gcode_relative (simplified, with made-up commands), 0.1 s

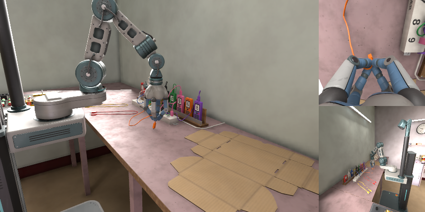R 470 -140 71, 0 0 -100, 70 -72 0, 5, tips 0 -12 157, 11 0 156, 0 12 156, -12 0 157. Base. Camera -42 -921 416, 54 79 -30, 83 -56 1

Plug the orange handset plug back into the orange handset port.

G91 G1 X0.0 Y0.0 Z-1.1 A0.0 B0.0 C0.0 S12.0
